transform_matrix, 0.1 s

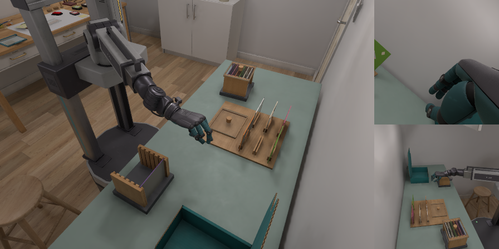R 728 -257 164, 60 -12 -79, 80 1 60, 16, tips 15 32 122, 23 63 123, 6 63 123, -8 31 78, -18 32 71. Base. Camera 946 -758 747, -37 63 -69, 87 50 0
matrix: 0.063 0.796 0.602 0.728 0.993 0.009 -0.117 -0.257 -0.099 0.605 -0.790 0.164; gripper: 0.016; thumb: 0.015 0.032 0.122; index: 0.023 0.063 0.123; middle: 0.006 0.063 0.123; ring: -0.008 0.031 0.078; little: -0.018 0.032 0.071
base: 0.000 0.000 0.000

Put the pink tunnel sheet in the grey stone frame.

matrix: 0.060 0.815 0.576 0.760 0.993 0.009 -0.116 -0.203 -0.099 0.579 -0.809 0.164; ring: -0.009 0.031 0.077
